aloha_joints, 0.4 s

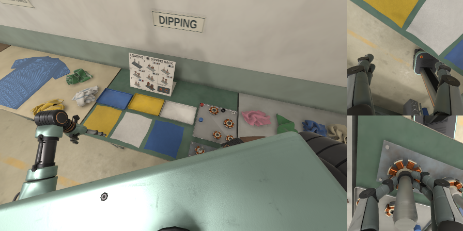R joints -41 26 110 21 -68 -73, 184 -344 62, 0 0 -100, 12 99 0, 25, tips 0 -22 145, 12 20 146, -12 19 146. L joints 4 35 102 36 -103 97, 430 401 233, 0 0 -100, 0 -100 0, 126, tips 0 75 145, 12 -74 147, -12 -74 147. Torso joints 930. Base. Camera 116 -16 874, 47 -11 -88, -23 -97 0
[0.062, 0.610, 1.778, 0.628, -1.803, 1.692, 1.00, 0.000, 0.075, 0.145, 0.012, -0.074, 0.147, -0.012, -0.074, 0.147, -0.715, 0.458, 1.925, 0.369, -1.181, -1.282, 0.20, 0.000, -0.022, 0.145, 0.012, 0.020, 0.146, -0.012, 0.019, 0.146, 0.930, 0.000, 0.000, 0.000]

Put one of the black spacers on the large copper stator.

[0.062, 0.611, 1.779, 0.628, -1.804, 1.692, 1.00, 0.000, 0.075, 0.145, 0.012, -0.074, 0.147, -0.012, -0.074, 0.147, -0.716, 0.460, 1.922, 0.371, -1.177, -1.284, 0.21, 0.000, -0.024, 0.145, 0.012, 0.022, 0.146, -0.012, 0.021, 0.146, 0.930, 0.000, 0.000, 0.000]
